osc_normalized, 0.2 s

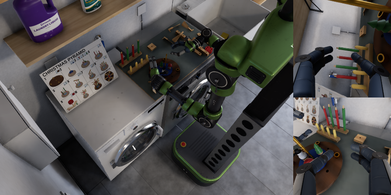R 555 -55 972, 71 57 -42, 62 -78 0, 39, tips 0 -28 145, 12 27 147, -12 27 147. L 574 134 990, 83 -55 -2, -5 -5 -100, 41, tips 0 30 145, 12 -29 146, -12 -29 147. Base. Camera -115 857 2198, 36 -36 -86, -69 -72 1

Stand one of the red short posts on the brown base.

[0.000, 0.000, 0.000, 0.000, 0.000, 0.000, 0.38, 0.000, 0.000, 0.000, 0.000, 0.000, 0.000, 0.000, 0.000, 0.000, 0.116, 0.001, -0.003, -0.304, 0.108, 0.145, 0.35, 0.000, 0.000, 0.000, 0.000, 0.000, 0.000, 0.000, 0.000, 0.000, 0.000, 0.000, 0.000]
